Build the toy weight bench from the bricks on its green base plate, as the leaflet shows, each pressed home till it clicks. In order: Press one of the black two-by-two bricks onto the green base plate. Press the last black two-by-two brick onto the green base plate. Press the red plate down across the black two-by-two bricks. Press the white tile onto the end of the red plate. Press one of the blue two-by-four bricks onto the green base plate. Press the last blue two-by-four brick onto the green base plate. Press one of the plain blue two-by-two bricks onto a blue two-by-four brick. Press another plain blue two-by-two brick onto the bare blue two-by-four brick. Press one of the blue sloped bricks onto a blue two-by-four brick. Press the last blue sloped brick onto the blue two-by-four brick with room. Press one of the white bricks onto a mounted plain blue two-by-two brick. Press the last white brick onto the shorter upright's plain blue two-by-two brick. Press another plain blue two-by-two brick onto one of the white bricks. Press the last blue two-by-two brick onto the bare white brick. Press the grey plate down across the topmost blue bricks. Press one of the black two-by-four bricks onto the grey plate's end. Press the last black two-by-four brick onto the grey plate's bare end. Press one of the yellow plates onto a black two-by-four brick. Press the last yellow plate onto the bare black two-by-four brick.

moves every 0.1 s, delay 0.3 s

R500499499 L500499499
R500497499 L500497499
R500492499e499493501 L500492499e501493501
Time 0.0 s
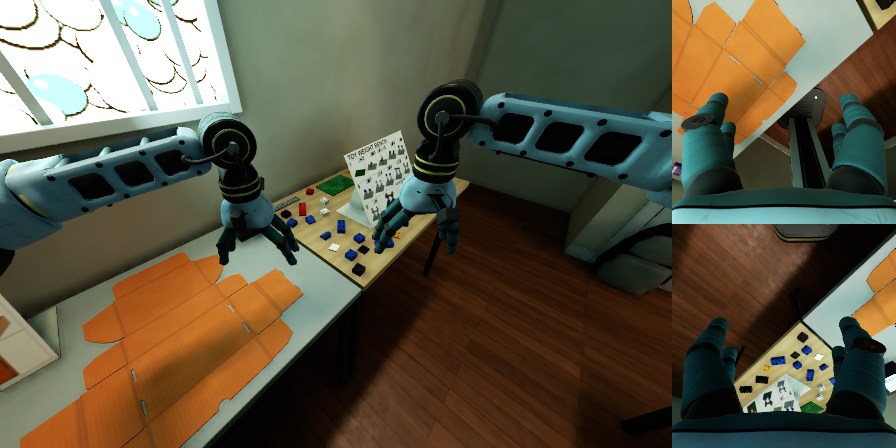C538 R536572327500600500400500501112t519434631i519566631m481566631r481434631e596525279 L462581328500600500600500499112t519566631i519434631m481434631r481566631e401538284 E500538

R500484499e499484501 L500484499e501484501
R500475498e499476501 L500475499e501476501
R500468498e499472501 L500468498e501472501
R500466498e498471501 L500466498e502471501
R500469499e498472501 L500468499e502471501
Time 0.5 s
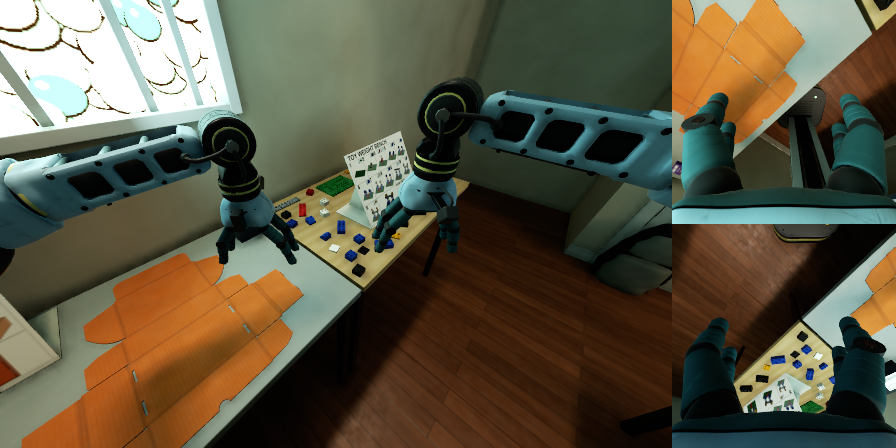C538 R536571327500600500400500501112t519434631i519566631m481566631r481434631e596525279 L462581328500600500600500499112t519566631i519434631m481434631r481566631e401538284 E500538

R500472499e499473501 L500472499e501473501
R500472499e499473501 L500472499e501473501
R500472499e499473501 L500472499e501473501
R500473499e499473501 L500473499e501473501
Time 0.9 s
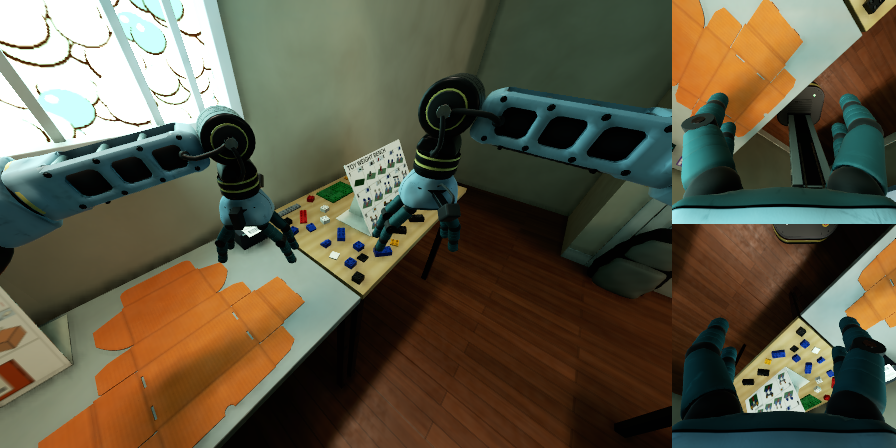C538 R536570327500600500400500501112t519434631i519566631m481566631r481434631e596525279 L462579328500600500600500499112t519566631i519434631m481434631r481566631e401537284 E500538

R500473499e499473501 L500474499e501473501
R500476499e500474501 L500476499e500474501
R500482499e500478501 L500482499e500478501
hold
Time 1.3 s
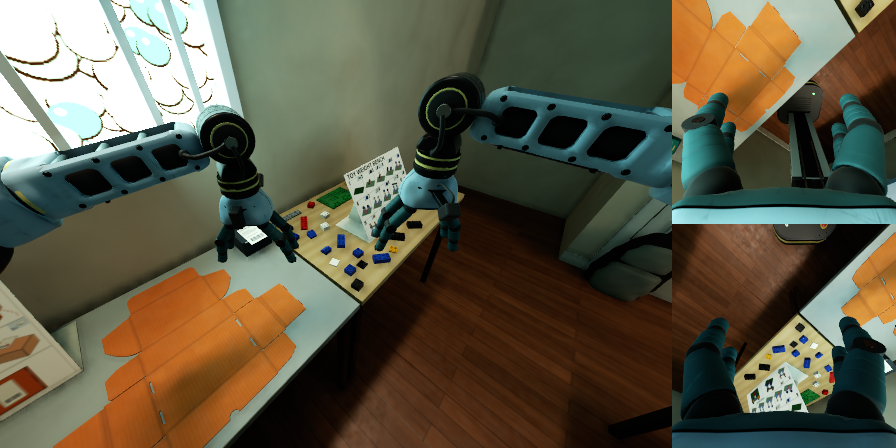C538 R536570327500600500400500501112t519434631i519566631m481566631r481434631e596525279 L462579329500600500600500499112t519566631i519434631m481434631r481566631e401537284 E500538

hold
hold
hold
L500498498
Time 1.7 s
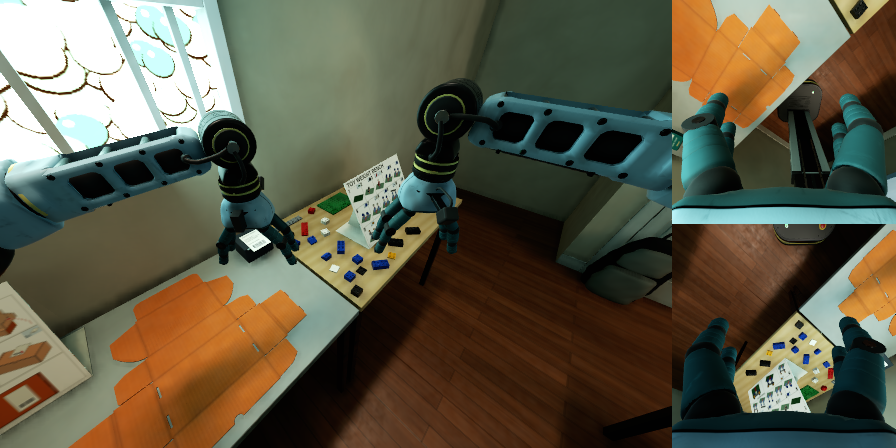C538 R536572327500600500400500501112t519434631i519566631m481566631r481434631e596525279 L462581329500600500600500499112t519566631i519434631m481434631r481566631e401538284 E500538

hold
hold
B500499501
B501496505
B501491510
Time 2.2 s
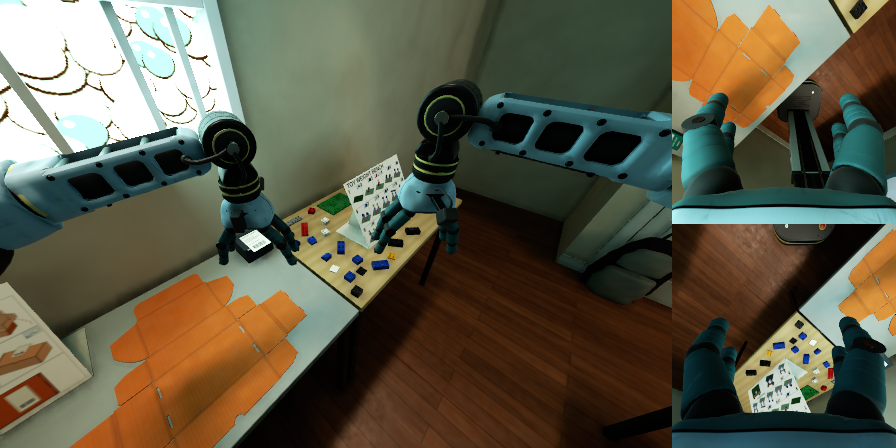C538 R536572327500600500400500501112t519434631i519566631m481566631r481434631e596525279 L462581328500600500600500499112t519566631i519434631m481434631r481566631e401538284 E500538

B502486515
B503481520
R503499498 L503499499 B504477525
B504472531
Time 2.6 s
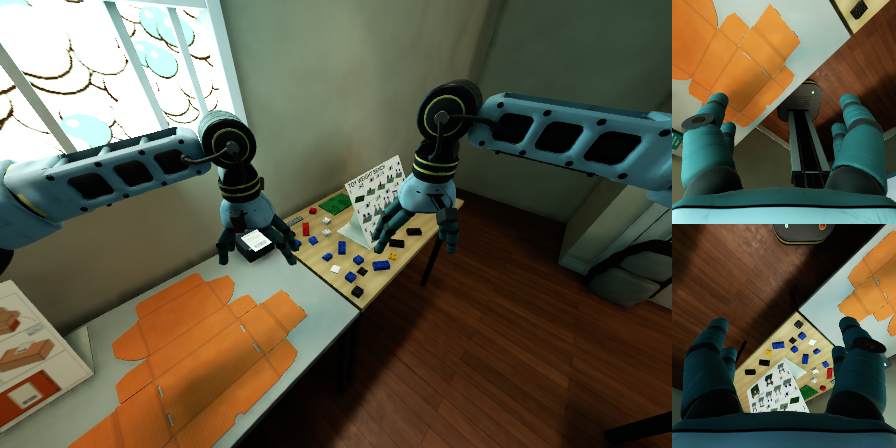C538 R536572327500600500400500501112t519434631i519566631m481566631r481434631e596525279 L462581328500600500600500499112t519566631i519434631m481434631r481566631e401538284 E500538

B505468535
B507464540
B508460544
B508455549
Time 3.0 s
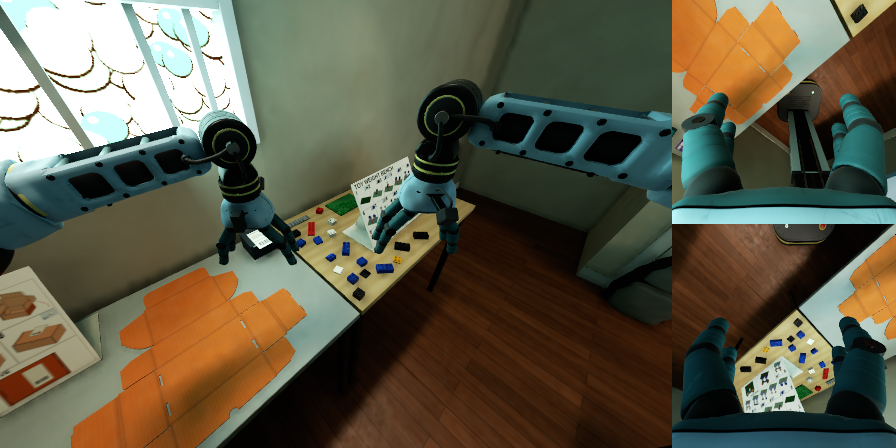C538 R536572327500600500400500501112t519434631i519566631m481566631r481434631e596525279 L462581329500600500600500499112t519566631i519434631m481434631r481566631e401538284 E500538

B508452553
B510449557
B511445560
B511442563
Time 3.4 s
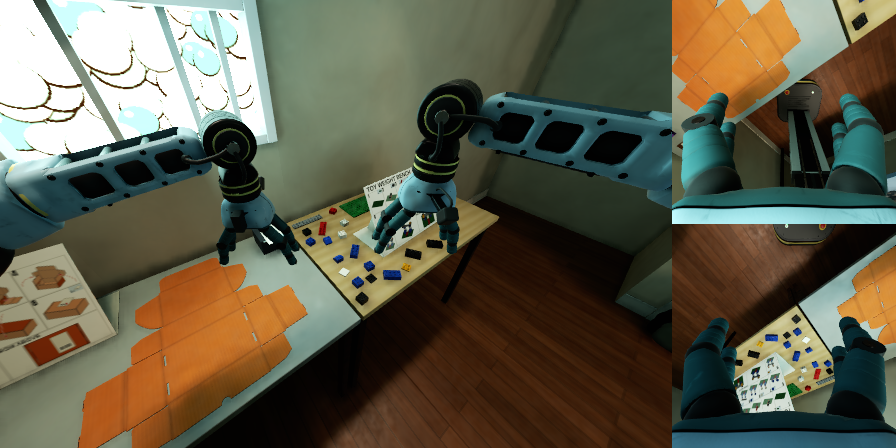C538 R536572327500600500400500501112t519434631i519566631m481566631r481434631e596525279 L462581329500600500600500499112t519566631i519434631m481434631r481566631e401538284 E500538

B512439567
B513437570
B514434573
B514432575
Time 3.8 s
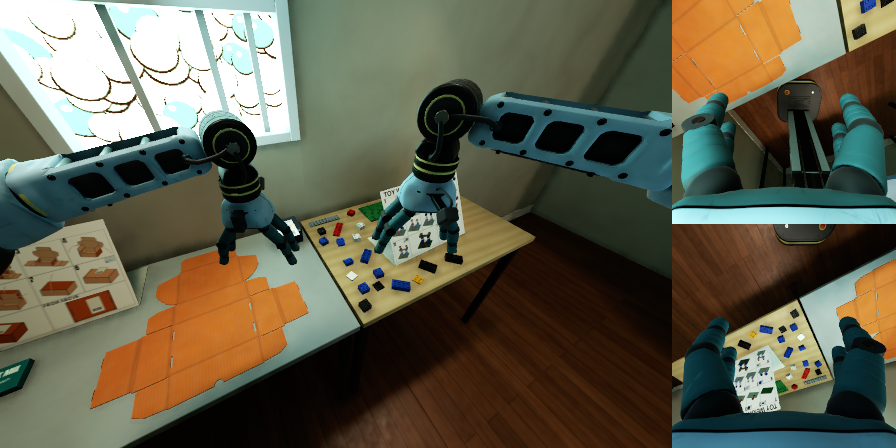C538 R536571327500600500400500501112t519434631i519566631m481566631r481434631e596525279 L462581329500600500600500499112t519566631i519434631m481434631r481566631e401538285 E500538

B514430577
B515429578
B515428580
B516427581
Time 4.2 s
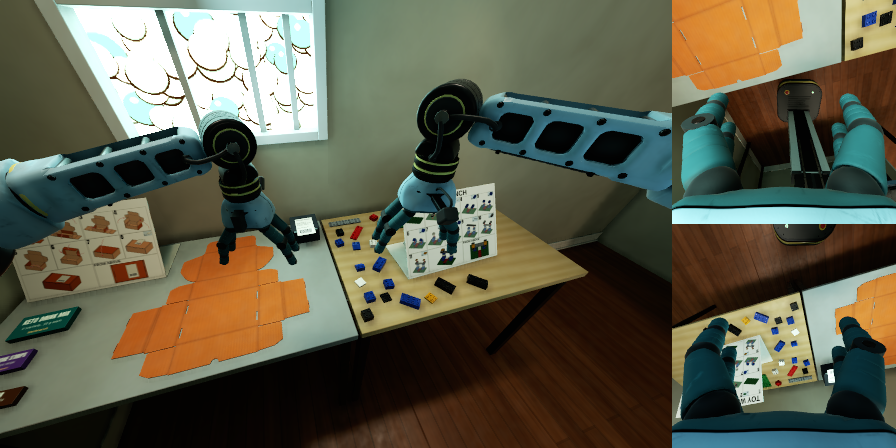C538 R536571327500600500400500501112t519434631i519566631m481566631r481434631e596525280 L462581329500600500600500499112t519566631i519434631m481434631r481566631e401538285 E500538

B516426582
B516425582
B516425582
B516426582
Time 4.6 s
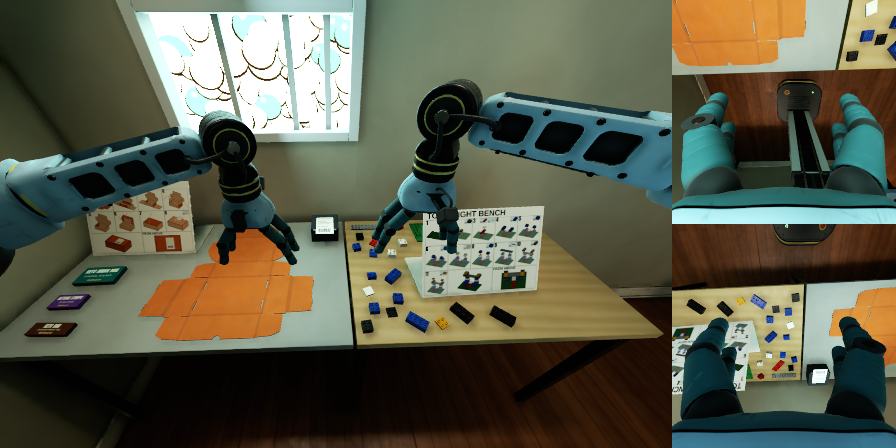C538 R536572327500600500400500501112t519434631i519566631m481566631r481434631e596525280 L462581329500600500600500499112t519566631i519434631m481434631r481566631e401538285 E500538

B516427582
B515427581
B515428579
B515430578
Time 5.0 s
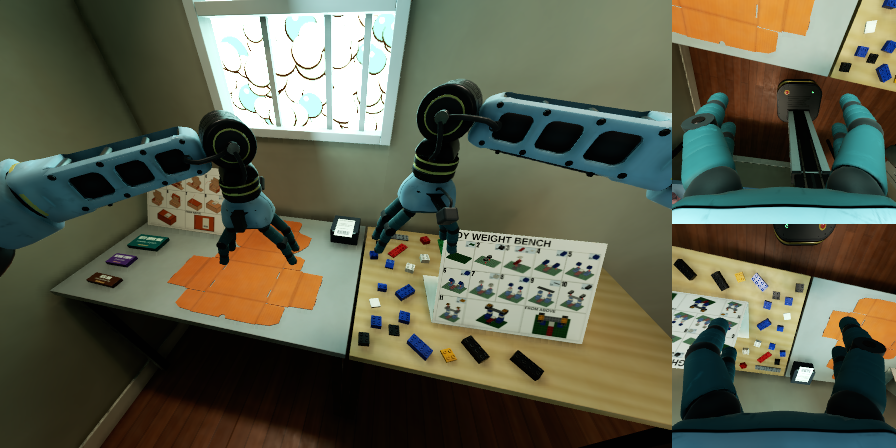C538 R536572327500600500400500501112t519434631i519566631m481566631r481434631e595525280 L462581329500600500600500499112t519566631i519434631m481434631r481566631e401538285 E500538

B515431576
B514433574
B513435571
B512438568
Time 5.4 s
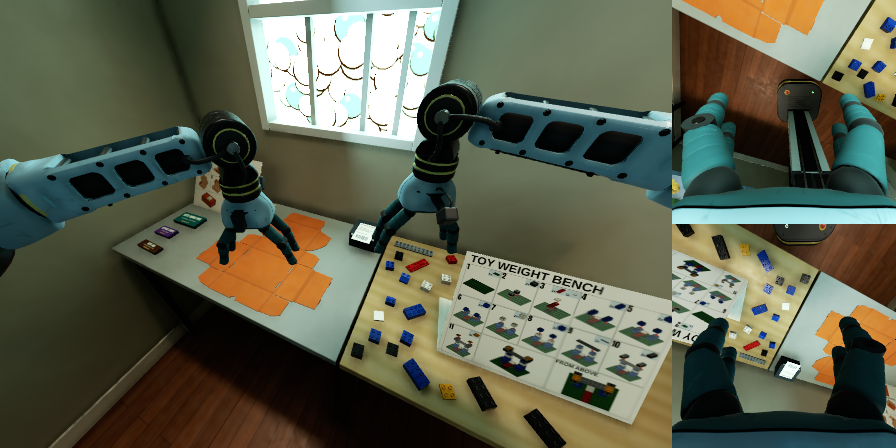C538 R536572327500600500400500501112t519434631i519566631m481566631r481434631e595525280 L462581329500600500600500499112t519566631i519434631m481434631r481566631e401538285 E500538

B512441566
B511444563
B510447559
B509450554
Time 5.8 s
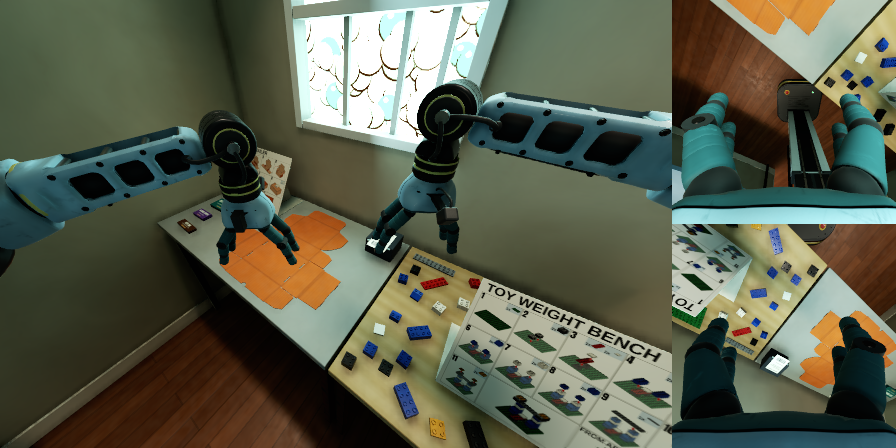C538 R536572327500600500400500501112t519434631i519566631m481566631r481434631e595525279 L462581329500600500600500499112t519566631i519434631m481434631r481566631e401538284 E500538

B509453551
B508457547
B507462542
B506466537
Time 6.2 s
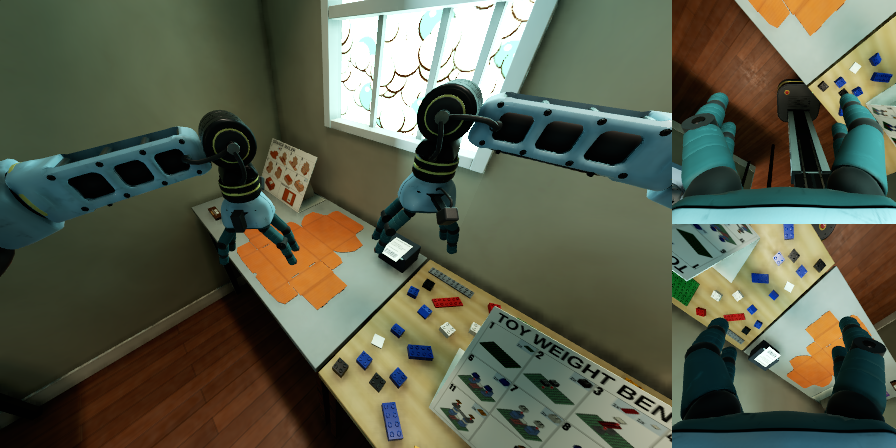C538 R536572327500600500400500501112t519434631i519566631m481566631r481434631e595525279 L462581329500600500600500499112t519566631i519434631m481434631r481566631e401538284 E500538

B505470533
B504474529
B503479523
B503483518
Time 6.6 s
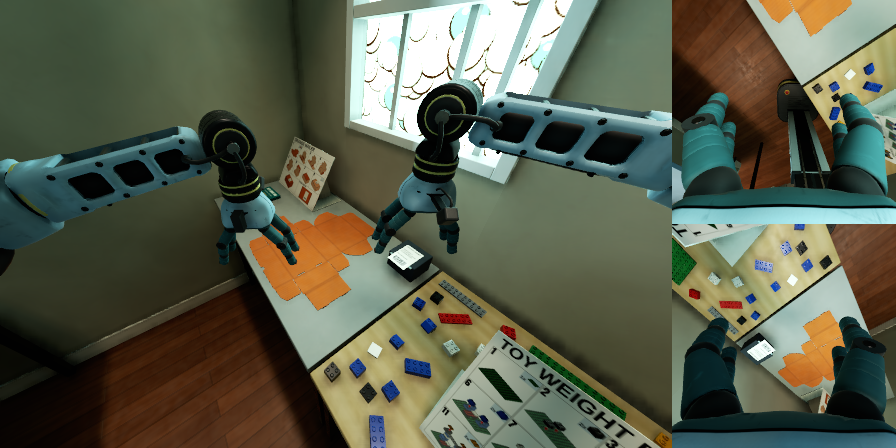C538 R536572327500600500400500501112t519434631i519566631m481566631r481434631e595525279 L462581329500600500600500499112t519566631i519434631m481434631r481566631e400538284 E500538

B502488513
B501493508
hold
hold
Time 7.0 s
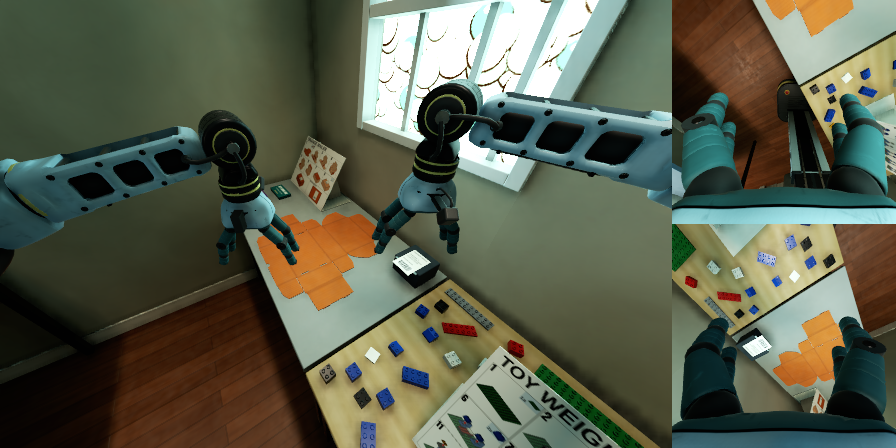C538 R536572327500600500400500501112t519434631i519566631m481566631r481434631e595525279 L462581328500600500600500499112t519566631i519434631m481434631r481566631e400538284 E500538

hold
hold
hold
hold
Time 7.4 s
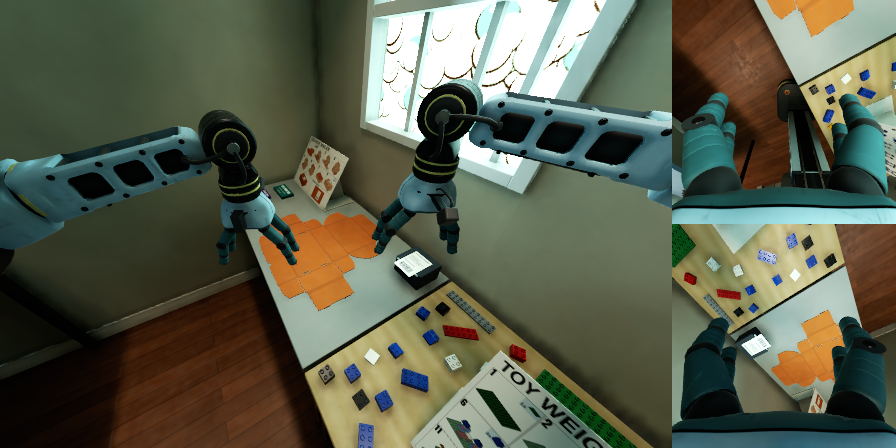C538 R536572327500600500400500501112t519434631i519566631m481566631r481434631e596525279 L462581328500600500600500499112t519566631i519434631m481434631r481566631e401538284 E500538

E489503
E464511
E430522
E396532
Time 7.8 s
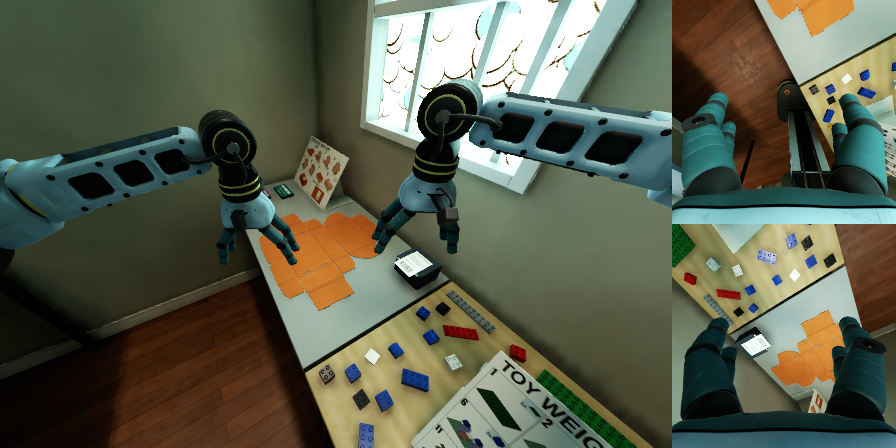C538 R536572327500600500400500501112t519434631i519566631m481566631r481434631e596525279 L462581329500600500600500499112t519566631i519434631m481434631r481566631e401538284 E500538

E372540
E362543
E368541
E390534
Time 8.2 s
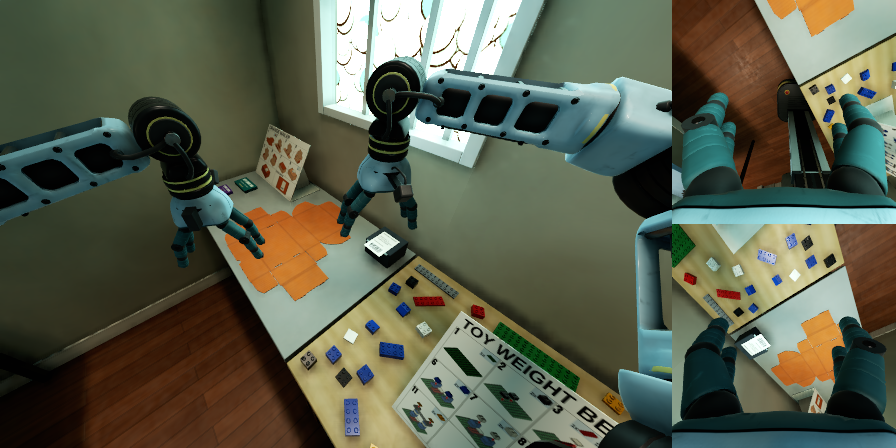C542 R514570333500600500402500479112t519434631i519566631m481566631r481434631e582524300 L441579318500600500598500521112t519566631i519434631m481434631r481566631e391536262 E488542

E425523
hold
hold
hold
